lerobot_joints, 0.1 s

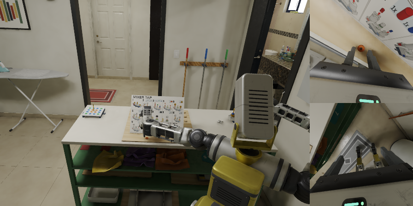R joints 108 13 -87 90 108 -97 79, 404 8 263, 0 0 -100, 0 -100 0, 110. L joints -45 78 41 58 86 -82 21, 233 713 42, 0 0 -100, 87 -49 0, 35. Torso joints 444. Base. Camera -725 -94 927, 71 55 -44, 62 -78 3
{"right_j1.pos": 108.1, "right_j2.pos": 12.7, "right_j3.pos": -86.9, "right_j4.pos": 89.8, "right_j5.pos": 107.7, "right_j6.pos": -96.9, "right_j7.pos": 78.8, "right_grip.pos": 100, "left_j1.pos": -45.4, "left_j2.pos": 78.4, "left_j3.pos": 41.1, "left_j4.pos": 58.1, "left_j5.pos": 85.6, "left_j6.pos": -81.7, "left_j7.pos": 20.8, "left_grip.pos": 32, "t1.pos": 444.2, "forward.pos": 0.0, "left.pos": 0.0, "turn_left.pos": 0.0}

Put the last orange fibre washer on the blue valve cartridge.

{"right_j1.pos": 108.1, "right_j2.pos": 12.7, "right_j3.pos": -86.9, "right_j4.pos": 89.9, "right_j5.pos": 107.8, "right_j6.pos": -96.9, "right_j7.pos": 78.8, "right_grip.pos": 100, "left_j1.pos": -43.8, "left_j2.pos": 79.2, "left_j3.pos": 34.5, "left_j4.pos": 56.7, "left_j5.pos": 88.9, "left_j6.pos": -77.5, "left_j7.pos": 20.2, "left_grip.pos": 32, "t1.pos": 444.2, "forward.pos": 0.2, "left.pos": 0.0, "turn_left.pos": 0.0}
